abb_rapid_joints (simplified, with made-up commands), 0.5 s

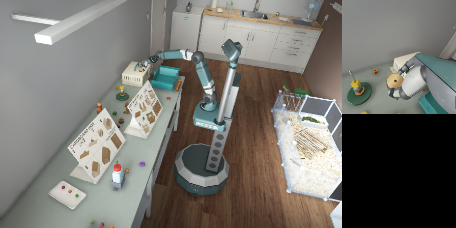R joints 13 21 88 24 45, 717 -121 1048, 38 35 -86, 67 -74 0, 27, tips 15 17 124, 15 73 125, 7 45 62. Torso joints 514. Base. Camera -36 1747 2074, 18 -78 -60, -96 -28 8
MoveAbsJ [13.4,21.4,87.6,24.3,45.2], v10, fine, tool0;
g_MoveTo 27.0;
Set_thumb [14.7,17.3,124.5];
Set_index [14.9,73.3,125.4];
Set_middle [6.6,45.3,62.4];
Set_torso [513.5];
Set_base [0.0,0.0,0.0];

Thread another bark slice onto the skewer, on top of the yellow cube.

MoveAbsJ [13.5,21.6,87.4,24.3,45.2], v80, fine, tool0;
g_MoveTo 11.7;
Set_thumb [15.5,31.3,122.5];
Set_index [16.3,60.4,123.3];
Set_middle [6.6,45.3,62.3];
Set_base [1.1,0.1,3.1];
